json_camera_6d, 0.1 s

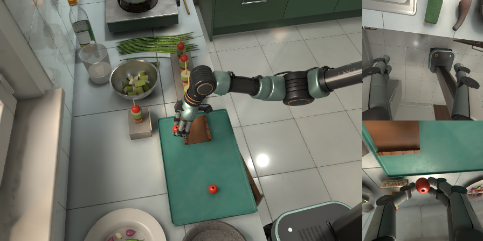R -14 27 1053, -33 62 71, 17 78 -60, 20, tips 0 -21 145, 12 18 147, -12 16 146. L 382 517 525, 3 56 83, -23 -80 56, 126, tips 0 75 145, 12 -74 147, -12 -74 147. Base. Camera 1014, -3 -56 -82
{"right": {"position": [-0.014, 0.027, 1.053], "rotation": [0.927, 0.079, 0.367, 0.172, 0.780, -0.601], "gripper": 0.020, "thumb": [0.000, -0.021, 0.145], "index": [0.012, 0.018, 0.147], "middle": [-0.012, 0.016, 0.146]}, "left": {"position": [0.382, 0.517, 0.525], "rotation": [-0.974, 0.202, -0.103, -0.225, -0.801, 0.555], "gripper": 0.126, "thumb": [0.000, 0.075, 0.145], "index": [0.012, -0.074, 0.147], "middle": [-0.012, -0.074, 0.147]}, "base": [0.000, 0.000, 0.000]}

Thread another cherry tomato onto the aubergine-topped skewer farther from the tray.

{"right": {"position": [-0.008, -0.027, 1.057], "rotation": [0.927, 0.078, 0.367, 0.172, 0.780, -0.602], "gripper": 0.006, "thumb": [0.000, -0.015, 0.143], "index": [0.012, 0.012, 0.145], "middle": [-0.012, 0.011, 0.145]}, "left": {"position": [0.383, 0.518, 0.524], "rotation": [-0.974, 0.203, -0.103, -0.225, -0.801, 0.555], "gripper": 0.126, "thumb": [0.000, 0.075, 0.145], "index": [0.012, -0.074, 0.147], "middle": [-0.012, -0.074, 0.147]}, "base": [0.000, 0.000, 0.000]}
